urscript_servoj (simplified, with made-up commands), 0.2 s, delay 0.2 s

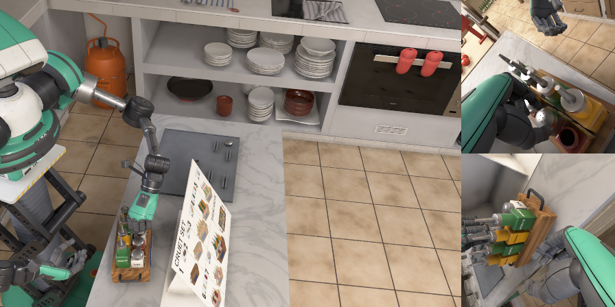R joints -52 67 24 126 121 -37 52, 322 -194 139, -2 100 -7, 68 -4 -74, 30, tips 15 24 125, 21 70 125, 4 69 125, -12 70 122, -28 72 109. L joints 60 25 -65 90 83 -70 -38, 444 -39 119, 0 1 -100, 4 100 1, 15, tips 14 -25 125, 15 -67 126, 6 -44 74, -10 -40 66, -22 -39 59. Torso joints 349. Base. Camera 917 -818 1232, -19 73 -66, 94 32 9
right: servoj([-0.9010, 1.1721, 0.4118, 2.1938, 2.1123, -0.6426, 0.9005])
right: rq_move(175)
right: set_thumb([0.015, 0.024, 0.125])
right: set_index([0.021, 0.070, 0.125])
right: set_middle([0.004, 0.069, 0.125])
right: set_ring([-0.012, 0.070, 0.122])
right: set_little([-0.028, 0.072, 0.109])
left: servoj([1.0527, 0.4363, -1.1365, 1.5724, 1.4481, -1.2141, -0.6669])
left: rq_move(215)
left: set_thumb([0.014, -0.025, 0.125])
left: set_index([0.015, -0.067, 0.126])
left: set_middle([0.006, -0.044, 0.074])
left: set_ring([-0.010, -0.040, 0.066])
left: set_little([-0.022, -0.039, 0.059])
set_torso([0.349])
set_base([0.000, 0.000, 0.0000])

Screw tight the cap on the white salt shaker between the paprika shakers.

right: servoj([-0.9001, 1.1715, 0.4114, 2.1924, 2.1136, -0.6440, 0.8990])
right: set_thumb([0.015, 0.024, 0.124])
right: set_little([-0.028, 0.071, 0.109])
left: servoj([1.0095, 0.5127, -1.1638, 1.8264, 0.9784, -1.1463, 0.1828])
left: rq_move(218)
left: set_thumb([0.014, -0.026, 0.124])
left: set_index([0.015, -0.068, 0.125])
left: set_middle([0.006, -0.043, 0.075])
left: set_little([-0.021, -0.039, 0.060])
set_base([0.000, 0.000, -0.0001])
